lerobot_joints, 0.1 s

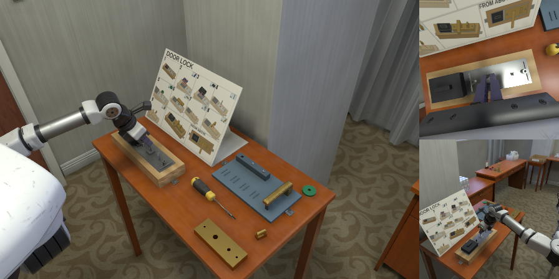R joints -79 83 84 115 100 73 -15, 743 131 100, 41 -16 -90, -35 -94 0, 7. Torso joints 629. Base. Camera 79 -504 865, 65 38 -65, 48 -88 -4
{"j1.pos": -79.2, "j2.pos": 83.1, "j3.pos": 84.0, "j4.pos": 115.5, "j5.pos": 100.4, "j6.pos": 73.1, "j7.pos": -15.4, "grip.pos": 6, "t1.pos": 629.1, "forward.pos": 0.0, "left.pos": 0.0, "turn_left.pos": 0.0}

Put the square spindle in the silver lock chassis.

{"j1.pos": -79.3, "j2.pos": 82.4, "j3.pos": 85.0, "j4.pos": 115.4, "j5.pos": 101.4, "j6.pos": 72.4, "j7.pos": -15.3, "grip.pos": 0, "t1.pos": 629.1, "forward.pos": 0.2, "left.pos": 0.0, "turn_left.pos": 0.0}
